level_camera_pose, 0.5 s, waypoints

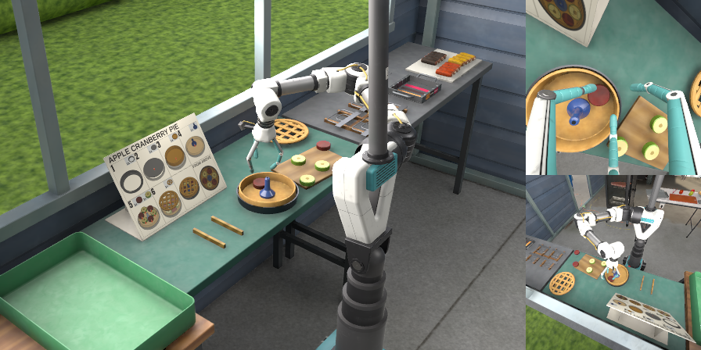R -6 1266 2108, -9 96 25, 66 -13 74, 75, tips 0 -44 199, 38 22 200, -38 22 199. Base. Camera 1355, 0 53 85, 100 0 0
R499817777491596525566487574075t500500500i500500500m500500500 B500500500

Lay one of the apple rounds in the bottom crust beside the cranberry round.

R529810780508596525597487520076i501500500m499500500
